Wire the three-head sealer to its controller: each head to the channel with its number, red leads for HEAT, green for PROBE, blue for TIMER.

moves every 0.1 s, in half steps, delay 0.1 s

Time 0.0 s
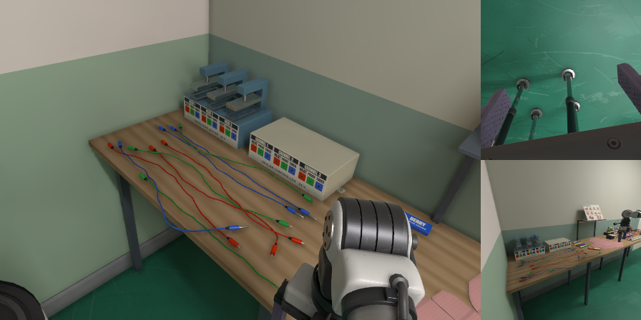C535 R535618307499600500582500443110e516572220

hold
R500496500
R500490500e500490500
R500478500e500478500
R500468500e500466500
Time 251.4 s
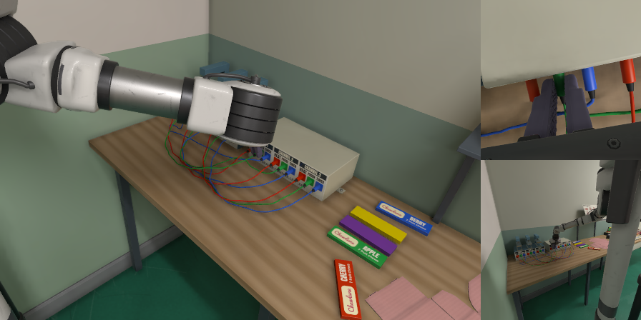C535 R522648468524594526572501430010e508561368

hold
hold
hold
R500500500
hold
hold
hold
R500500500500500500510
R500500500500500500507
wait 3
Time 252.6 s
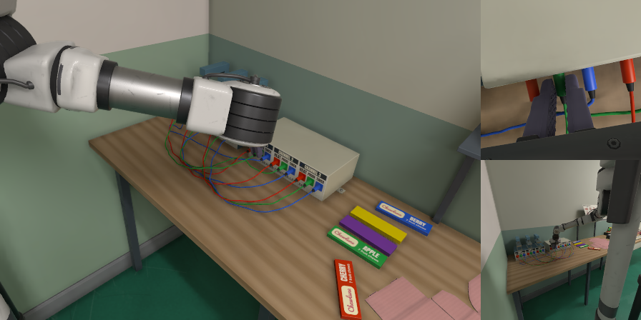C535 R522648468524594526572501430012e508561368

hold
R499498498
R496488495
R493476490500500500540
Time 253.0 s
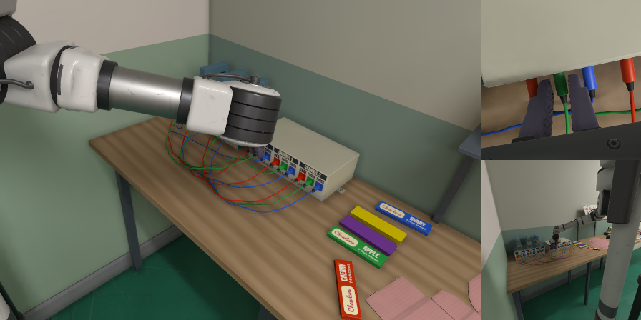C535 R522647467524594526572501430017e508561368

R484460482499500498540
R473448475499500498540
R460442460500500500540e504462456
R451444449501500502540e502460450
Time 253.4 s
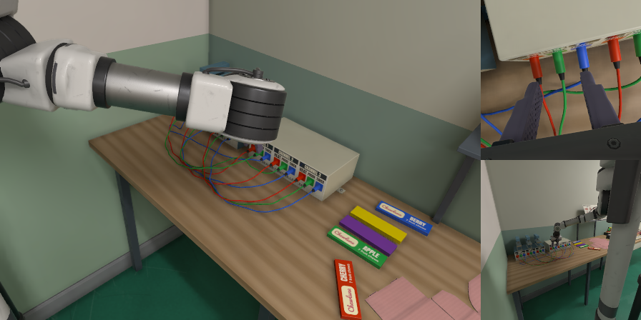C535 R519640464525594525572500430040e509557363

R450450448498500501540e501462452
R455458454498500501540e499470456
R467470467500500500527e498476471
R481482482e498490484
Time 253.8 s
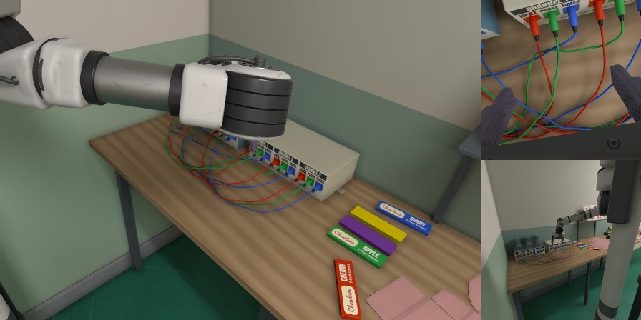C535 R508628452524594526572500430105e509549353

R491492492e502496493
Re499500498
R500502500498500501500
hold
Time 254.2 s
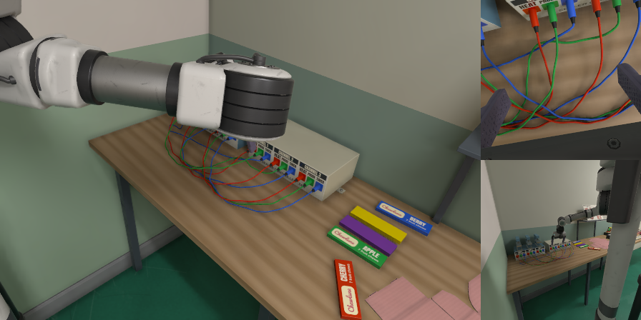C535 R506626451524594526572500430110e509547350

hold
R500500500
hold
hold
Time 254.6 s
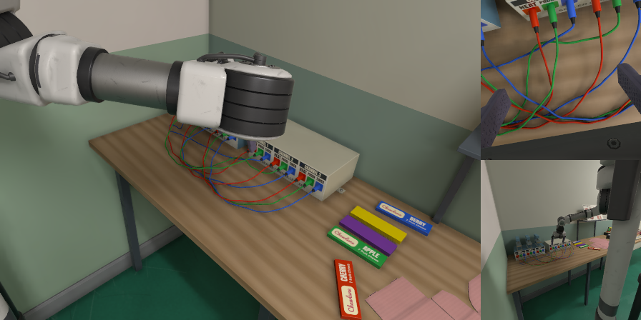C535 R506626451524594525572500430110e509547351

hold
hold
hold
hold
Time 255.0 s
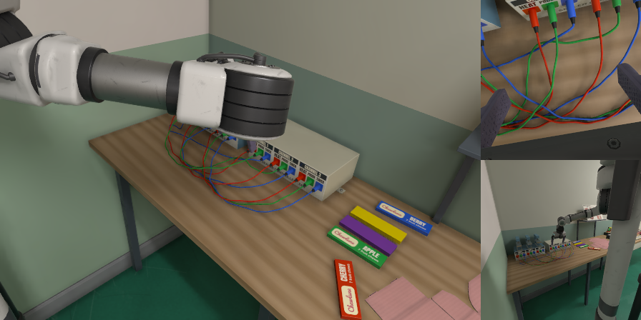C535 R506626451524594525572500430110e509547351

hold
hold
hold
hold
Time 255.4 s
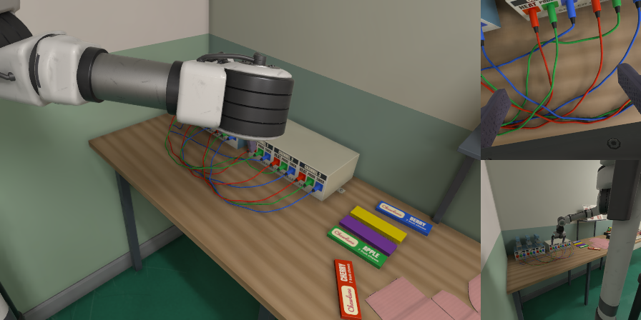C535 R506626451524594525572500430110e509547351

done
